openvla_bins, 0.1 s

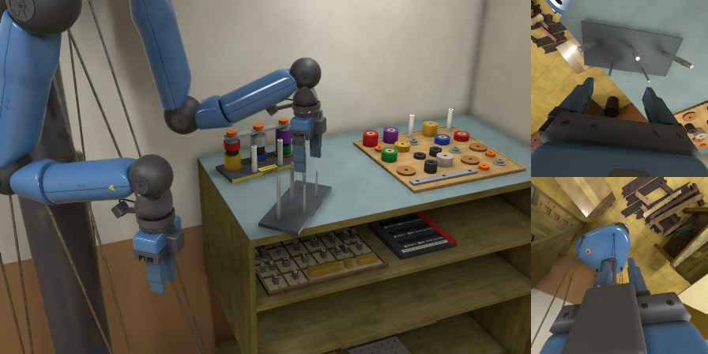R -194 197 1128, 1 89 46, -35 43 -83, 30. L 108 -44 1503, 6 90 43, 46 -40 79, 87. Base. Camera 808, -1 -89 -46

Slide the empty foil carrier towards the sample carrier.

128 128 128 128 128 128 82 140 134 140 132 123 136 240 128 128 128
